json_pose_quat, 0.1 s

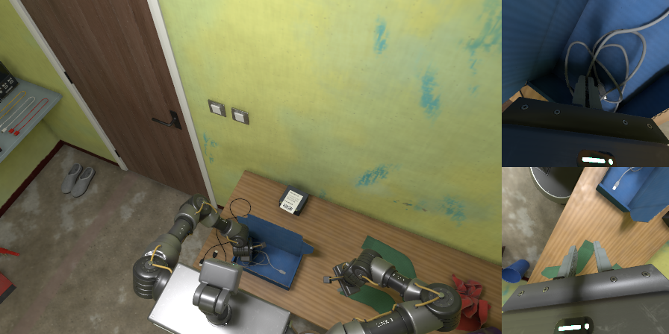R 377 -298 322, -1 16 -99, 71 70 11, 30. L 449 123 40, 31 0 -95, -89 -34 -29, 3. Base. Camera -61 -196 1793, 46 25 -85, 41 -91 -5
{"right": {"position": [0.377, -0.298, 0.322], "rotation": [0.036, -0.381, -0.921, -0.075], "gripper": 0.030}, "left": {"position": [0.449, 0.123, 0.040], "rotation": [0.088, -0.809, 0.567, -0.127], "gripper": 0.003}, "base": [0.000, 0.000, 0.000]}

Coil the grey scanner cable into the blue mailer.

{"left": {"position": [0.459, 0.112, 0.040], "rotation": [0.109, -0.773, 0.608, -0.140], "gripper": 0.000}}
